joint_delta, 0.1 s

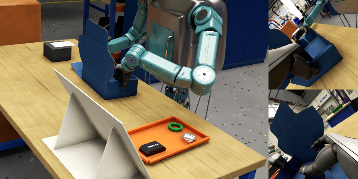R joints -7 33 -12 112 122 -31 -12, 398 -116 82, 1 100 -8, 100 -1 9, 67, tips 20 7 125, 21 88 125, 8 89 125. L joints 45 45 -47 115 82 -70 -39, 399 116 56, 0 -8 -100, -1 100 -8, 1, tips 16 -36 123, 16 -58 124, 6 -45 63. Torso joints 269. Base. Camera 1207 1557 765, -48 -78 -40, -87 48 9

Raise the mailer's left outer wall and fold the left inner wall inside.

R502501496492499498502501t495499500i500500500m496499500 L541472462499446447556499t501496499i500503499m500500500 B500500500
